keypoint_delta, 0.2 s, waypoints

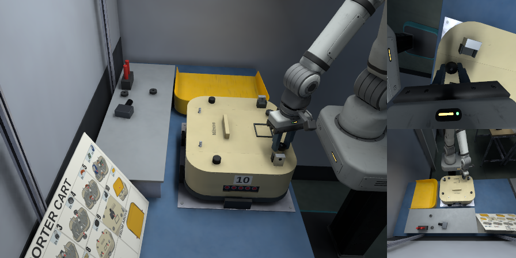R 296 613 696, 0 100 0, -94 0 -33, 29. Base. Camera 769, 4 63 78, 100 -6 0

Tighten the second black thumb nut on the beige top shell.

R500499498486501460514501540 B500500500
